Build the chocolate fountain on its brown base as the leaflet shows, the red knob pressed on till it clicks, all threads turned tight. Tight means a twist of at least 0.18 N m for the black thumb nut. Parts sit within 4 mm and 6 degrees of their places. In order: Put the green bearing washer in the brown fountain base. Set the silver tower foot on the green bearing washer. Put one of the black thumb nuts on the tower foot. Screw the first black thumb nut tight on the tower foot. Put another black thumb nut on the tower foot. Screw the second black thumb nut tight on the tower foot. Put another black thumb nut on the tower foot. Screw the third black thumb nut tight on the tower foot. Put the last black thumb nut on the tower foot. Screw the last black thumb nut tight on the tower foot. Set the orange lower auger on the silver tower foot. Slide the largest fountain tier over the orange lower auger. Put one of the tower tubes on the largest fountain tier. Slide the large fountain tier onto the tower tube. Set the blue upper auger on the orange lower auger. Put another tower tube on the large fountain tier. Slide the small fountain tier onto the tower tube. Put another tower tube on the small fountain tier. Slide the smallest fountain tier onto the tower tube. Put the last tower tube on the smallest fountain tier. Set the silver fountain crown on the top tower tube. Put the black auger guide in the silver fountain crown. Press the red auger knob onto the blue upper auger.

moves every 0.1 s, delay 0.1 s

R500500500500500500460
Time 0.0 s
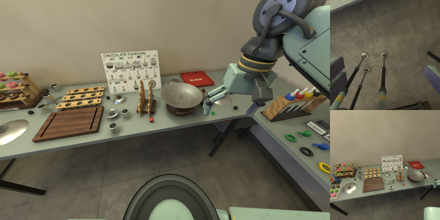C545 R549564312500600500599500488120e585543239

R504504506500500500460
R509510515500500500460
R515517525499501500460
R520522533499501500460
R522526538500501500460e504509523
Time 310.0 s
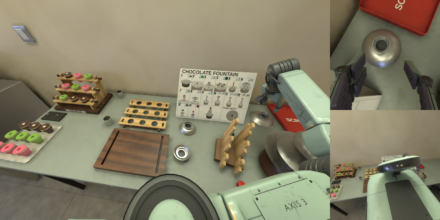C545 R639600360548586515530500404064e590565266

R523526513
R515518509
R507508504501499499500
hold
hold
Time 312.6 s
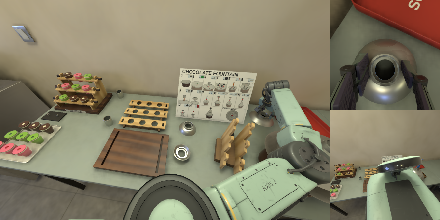C545 R656625369547586517533500406054e588577277

hold
hold
hold
R501499499
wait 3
R500489500
R499478499
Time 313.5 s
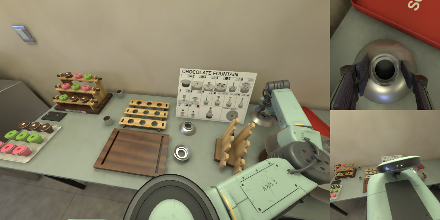C545 R656625368547587517533500406054e588577277

R499466497500498500500
R498459494500496500500
R497454490500495500500
R495452485500495500500
R494452481500495501500
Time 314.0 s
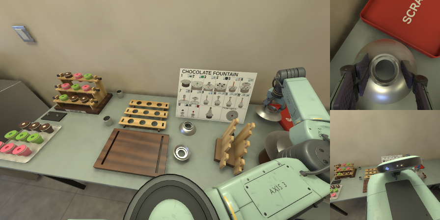C545 R656609367547586519537500407054e588568274

R493452478500495501500
R493453477500496500500e501482480
R493453478500497500500
R494453479
R495451479499499500500
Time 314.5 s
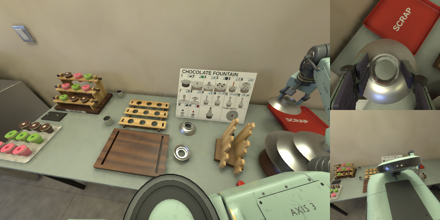C545 R652581355544586523546501411054e589557262

R495451480500499500500
R495451481500498500500
R496452482500496500500
R496451481500495500500
R496454482500495500500e492483501
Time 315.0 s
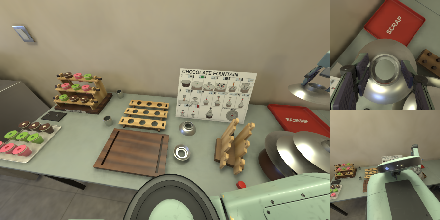C545 R649557345544587525549500413054e585544258

R496459484499495500500e493489506
R497469488499496500500e495495507
R498479493500497499500e498497506
R499489496e500499504
Re500500501
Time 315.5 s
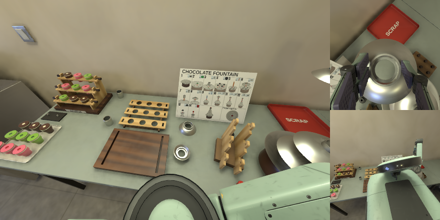C545 R647535336541587529557500418054e582538260

hold
hold
R500499500
Re502503504
Re503508507
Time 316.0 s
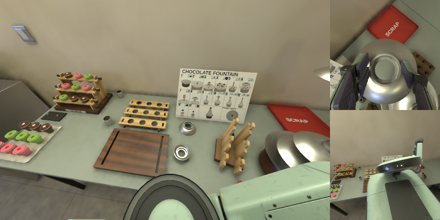C545 R647534336541587529557500418054e582538260

hold
Re502504505
hold
hold
B499500500
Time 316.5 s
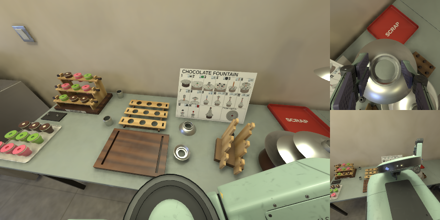C545 R647534336541587529557500418054e583541263

B495497500
B487491500
B476484500
B466478500
B457473500
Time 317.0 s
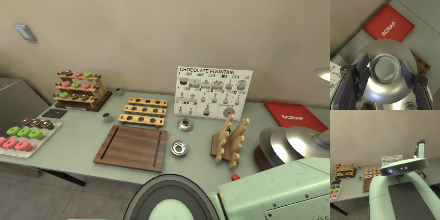C545 R647534336541587528557500418054e582541265

B450469500
B448466500
B447465499
B449467499
B452470500
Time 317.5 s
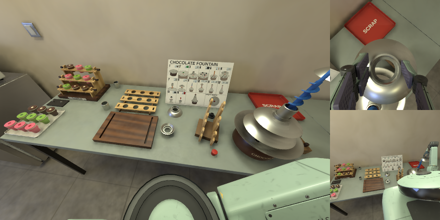C545 R647534336541587529557500418054e583541263

R499499500500500500500 B458474500
B467479500
B477485500
B488492500
hold
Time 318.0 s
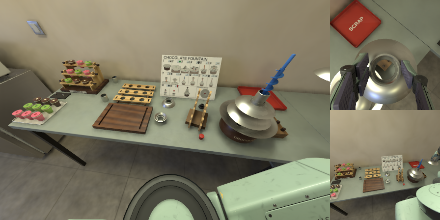C545 R647534336541587529557500418054e582541264

hold
hold
hold
hold
hold
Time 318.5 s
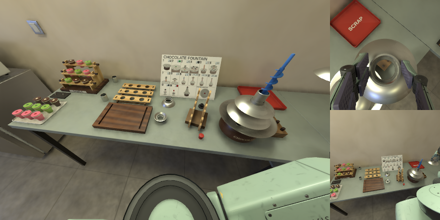C545 R647534336541587529557500418054e583541263

hold
R496488503501500498500
R491476505503500496500
R482466506504501494500
R473463504505501492500
R462467500505500493500e500497489
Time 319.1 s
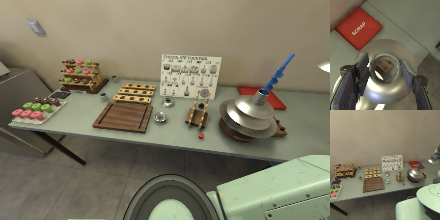C545 R643526338546583531557500418054e581537263

R455475496503500496500e502503492
R452484497501499499500e501501497
R449489501500498500500e499498501
R453496511498496503500
R461503521495494506500
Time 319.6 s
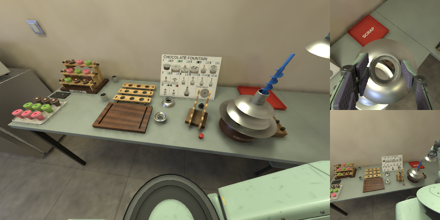C545 R619513337552578536557500418054e581536259

R471509526494492508500e491490521
R482513525494492508500e491490515
R492518515496494506500e498499505
R497523505e506508494
R500526500e511515488
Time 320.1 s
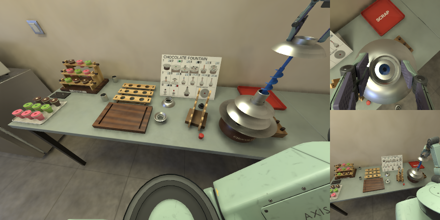C545 R605518348538586534567500426054e578532267

R501527499e511514485
R500526500e508508484
R500521500e505506487
R500511499
hold
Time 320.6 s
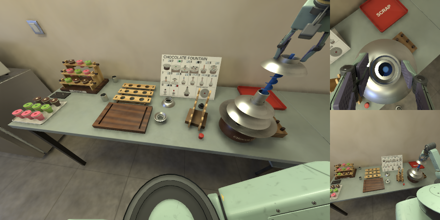C545 R605531349538586534567500426054e582538259

hold
hold
hold
R500499501
hold
hold
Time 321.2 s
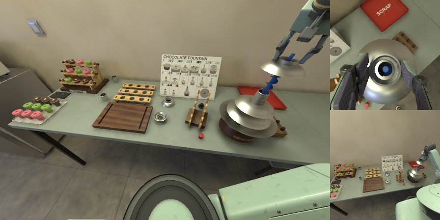C545 R605533349537586534567500426054e583539259

hold
R500506499
R501512499
R501514499
R500513500
